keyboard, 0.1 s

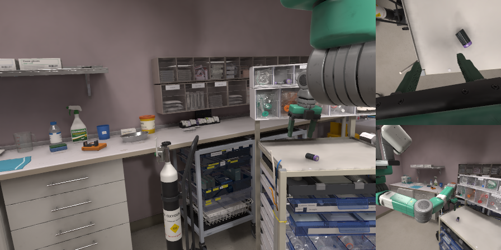R 448 236 947, -9 98 16, 100 9 0, 72. Base. Camera 1280, -1 18 98, 100 6 0

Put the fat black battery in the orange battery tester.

> d10 f6 w2 i1 q4 x4
